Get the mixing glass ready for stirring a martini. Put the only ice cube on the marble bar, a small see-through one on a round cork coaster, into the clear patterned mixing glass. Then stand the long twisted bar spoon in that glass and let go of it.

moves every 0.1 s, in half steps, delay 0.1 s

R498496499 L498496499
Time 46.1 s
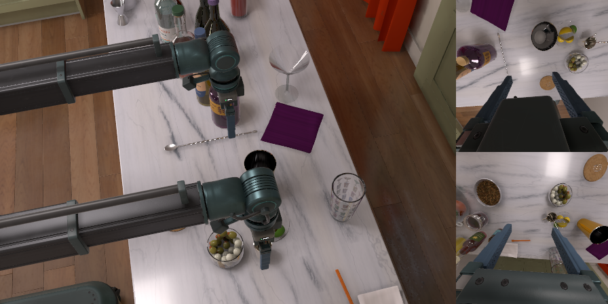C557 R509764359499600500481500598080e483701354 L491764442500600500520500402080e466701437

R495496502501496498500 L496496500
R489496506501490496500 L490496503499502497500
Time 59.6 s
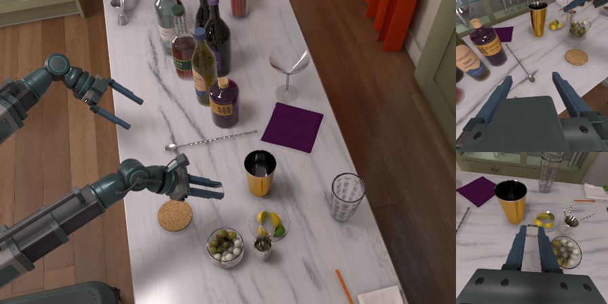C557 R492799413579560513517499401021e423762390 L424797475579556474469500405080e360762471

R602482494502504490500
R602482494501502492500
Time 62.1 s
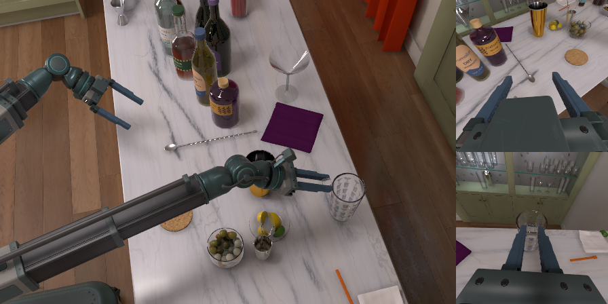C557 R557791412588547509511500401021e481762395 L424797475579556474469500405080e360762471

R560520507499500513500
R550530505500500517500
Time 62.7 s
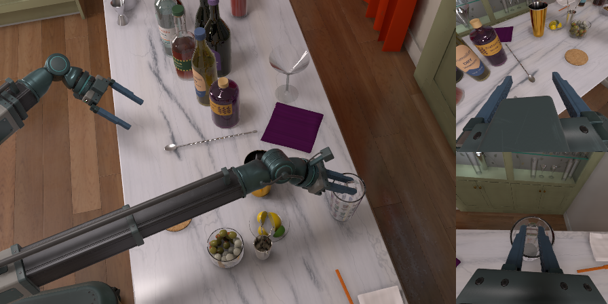C557 R572802414577563508511500401021e500762398 L424797475579556474469500405080e360762471

R501506498500500506510
R501502498499500502505
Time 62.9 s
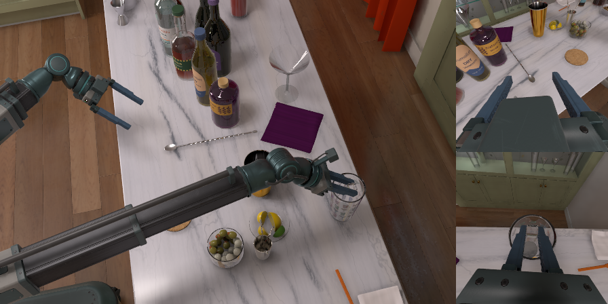C557 R572803414576565508511500401021e501762398 L424797475579556474469500405080e360762471

hold
hold
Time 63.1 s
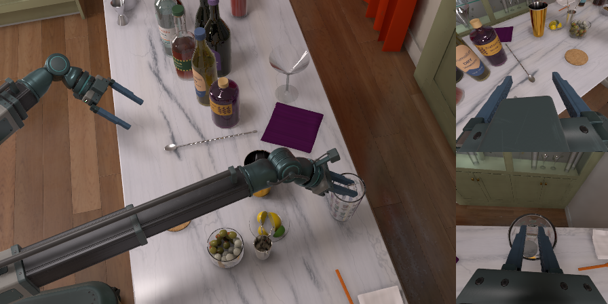C557 R572803414575566508511500401030e501762399 L424797475579556474469500405080e360762471

R496496499
hold
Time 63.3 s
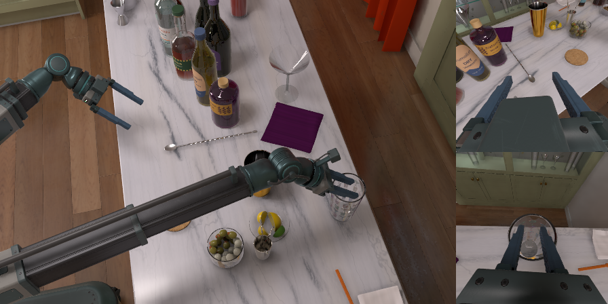C557 R572803414575566508511500401026e501762399 L424797475579556474469500405080e360762471

hold
hold
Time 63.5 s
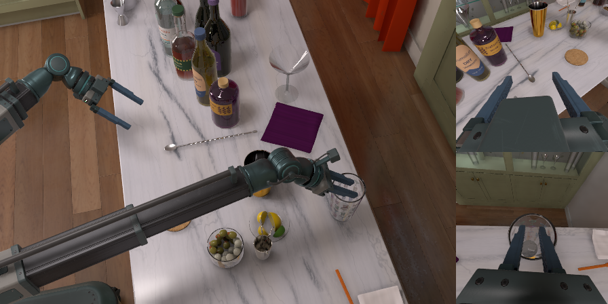C557 R572803414575566508511500401026e501762399 L424797475579556474469500405080e360762471

R496492499501500498495
R494486498500500494500
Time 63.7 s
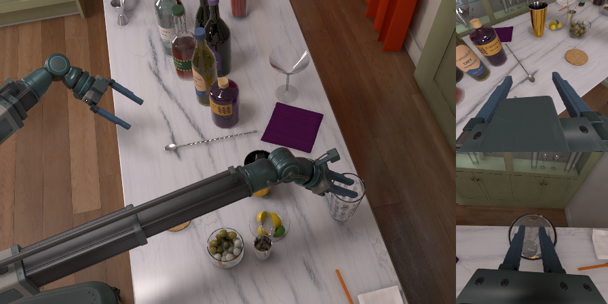C557 R572803414575565508511500401021e501762398 L424797475579556474469500405080e360762471

R488476497503500488500
R482466497503500482500
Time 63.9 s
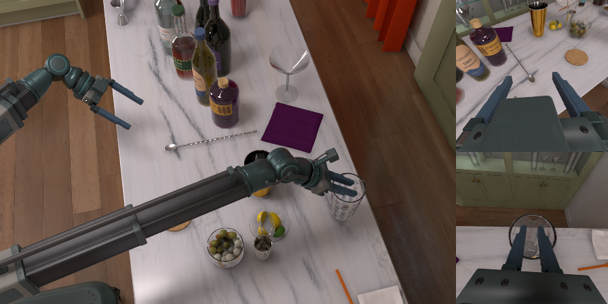C557 R571802414577563508511500401021e498762398 L424797475579556474469500405080e360762471

R472454495503500475500
R460448497502500473500
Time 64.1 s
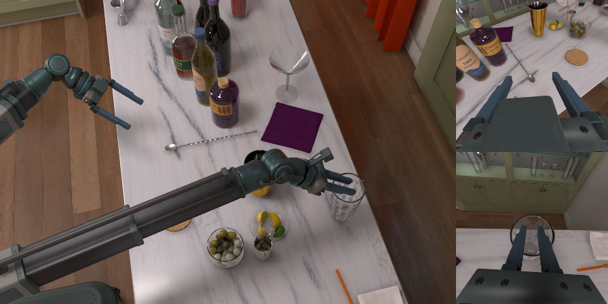C557 R569798414582557509511500401021e492762397 L424797475579556474469500405080e360762471

R438458516498496478500
R420472539493490486500
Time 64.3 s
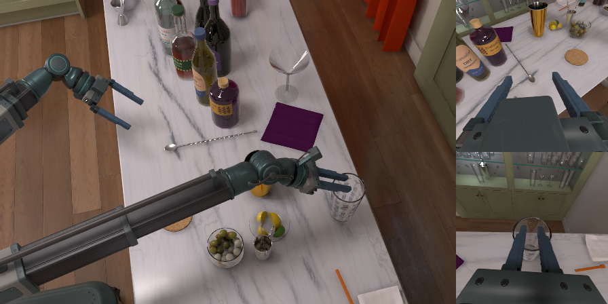C557 R564793414587549509511499401021e484762398 L424797475579556474469500405080e360762471

R418482560489486491500
R424488571488486493500
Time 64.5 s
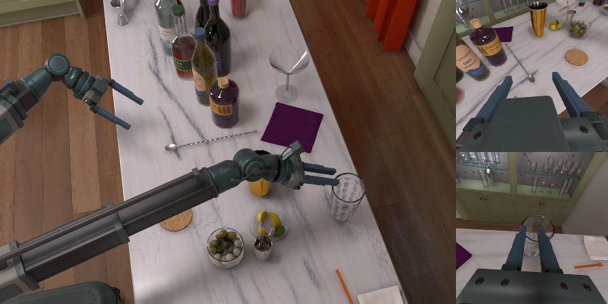C557 R555791419588546512516495401021e474762401 L424797475579556474469500405080e360762471

R424492577489488496500
R424494575491490496500
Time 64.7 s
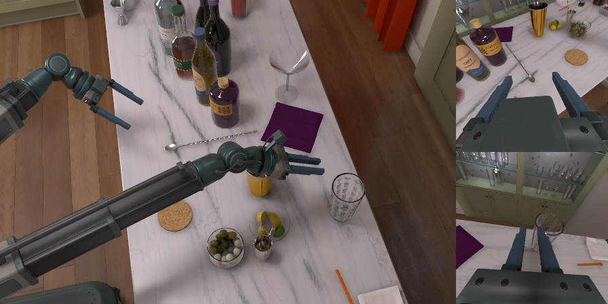C557 R547790428588544514521490403021e467762408 L424797475579556474469500405080e360762471

R422498570494494500500
R419504567499498504500
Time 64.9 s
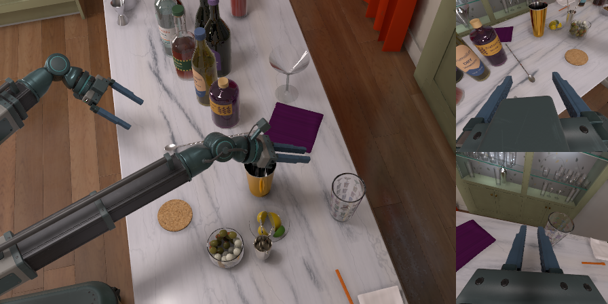C557 R536790438588544516524486404021e459762414 L424797475579556474469500405080e360762471

R417514566499498508500
R419526562498500514500
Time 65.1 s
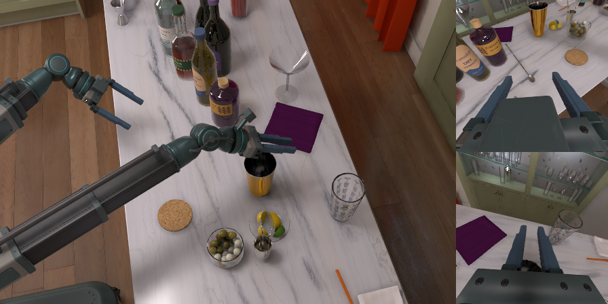C557 R527791446587547516525487404021e452762420 L424797475579556474469500405080e360762471

R420540560497500523500
R421548557498500527500
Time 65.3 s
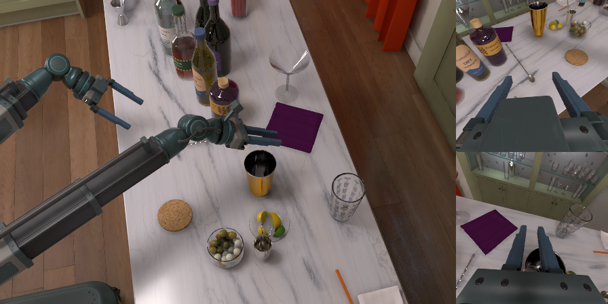C557 R520794451584552515525487404021e446762427 L424797475579556474469500405080e360762471

R424554555498502532500
R427556552498504536500
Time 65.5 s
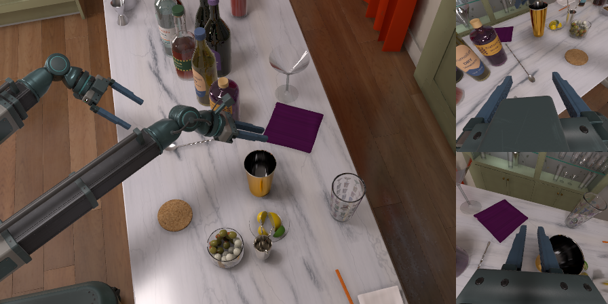C557 R512800458578561515526489404021e443762433 L424797475579556474469500405080e360762471

R432556546498504538500
R436552541498504538500
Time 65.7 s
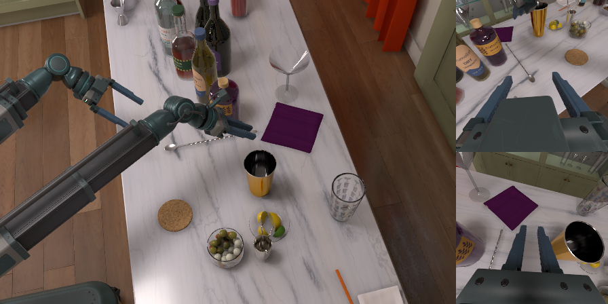C557 R504807464569571513526492404021e442762439 L424797475579556474469500405080e360762471

R441546539498504538500
R445542536497506535500
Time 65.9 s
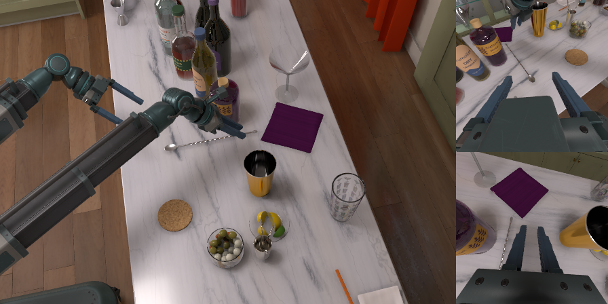C557 R497812469558581511526495403021e443762444 L424797475579556474469500405080e360762471

R448536533497508535500
R453530531497508533500
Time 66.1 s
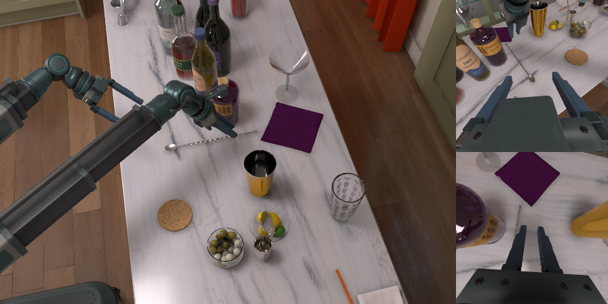C557 R491817473547588508524497403021e444762450 L424797475579556474469500405080e360762471

R460522525499506530500
R469516518499504523500
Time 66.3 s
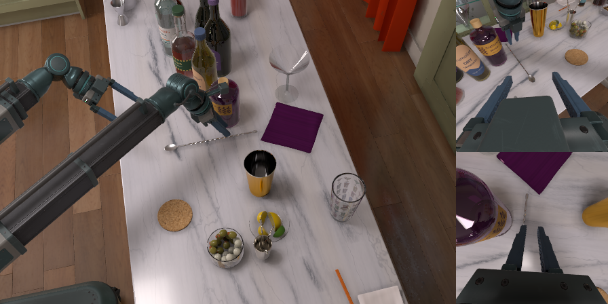C557 R486820477536593506521498402021e446762454 L424797475579556474469500405080e360762471

R479508509498504516500
R488504504498504510500
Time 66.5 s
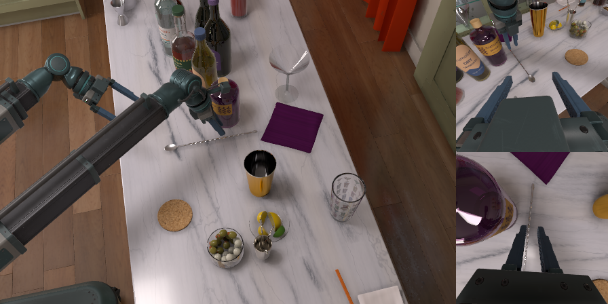C557 R483822478528596505520500402021e448762456 L424797475579556474469500405080e360762471

R491500501
hold
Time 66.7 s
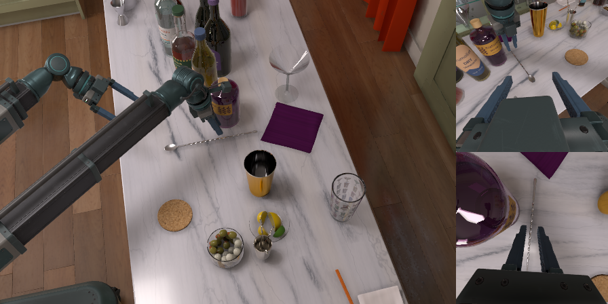C557 R482823479525597504518499402021e449762457 L424797475579556474469500405080e360762471

hold
hold
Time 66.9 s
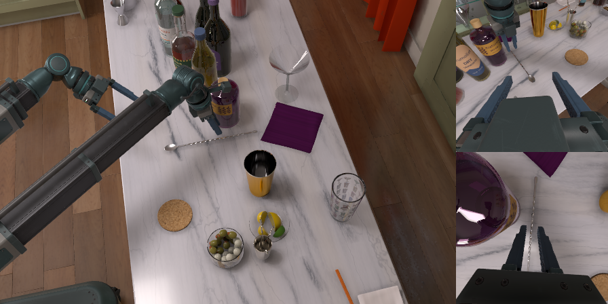C557 R482823479525597504518500402021e448762457 L424797475579556474469500405080e360762471

R501502498 L497502497
R499514497e501520498 L497514497e498520499
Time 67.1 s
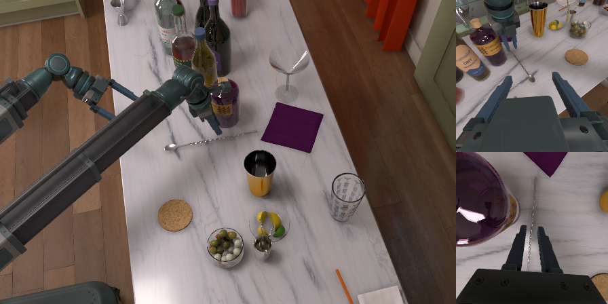C557 R482823479525597504518500402021e448762457 L424797475579556474469500405080e360762471

R499530497e501532498 L499530497e500532500
R499540497e503542499 L499540497e502542501
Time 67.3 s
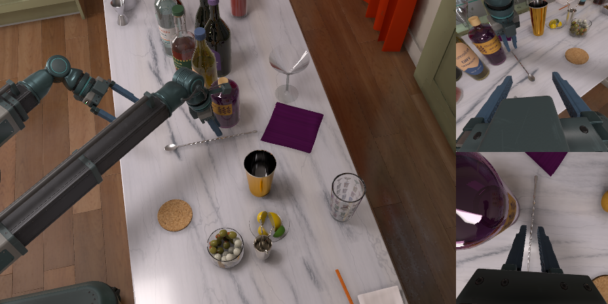C557 R482826479525597504518500402021e448766457 L424801475579556474469500405080e360766471

R499542497e501544498 L499542497e500544500
R499532497e499536497 L499532497e500536500
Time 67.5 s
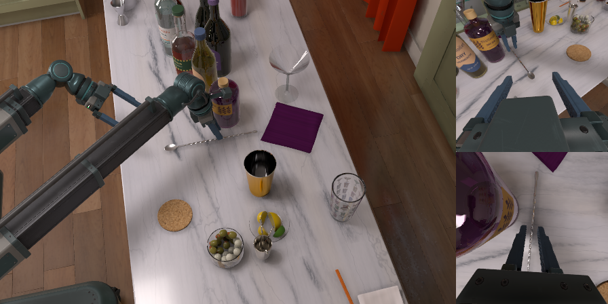C557 R482833479525597504518500402021e448771457 L424807475579556474469500405080e360771471

R499514497e499518497 L499514497e500518500
hold
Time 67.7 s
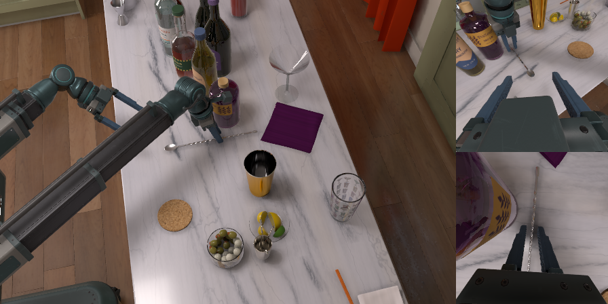C557 R482834479525597504518500402021e449773457 L424808475579556474469500405080e360773471

L497494497
hold
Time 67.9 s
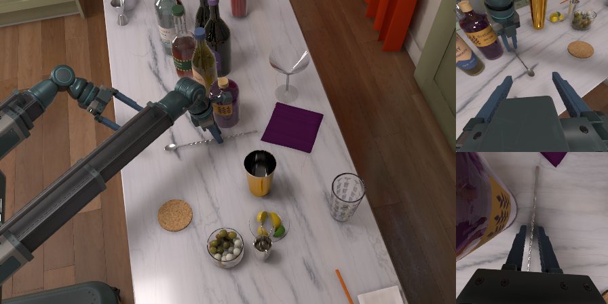C557 R482834479526597504518500402021e449773457 L424808475579556474469500405080e360773471

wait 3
R497498497 L499498497
R499500497 L499502497
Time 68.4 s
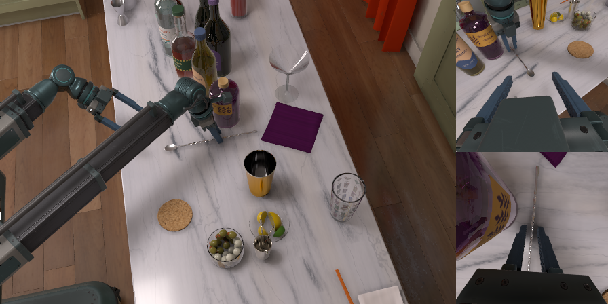C557 R482834479526597504518500402021e448773457 L424808475579556474469500405080e360773471

R499502497 L497504497
R499504497 L497504497
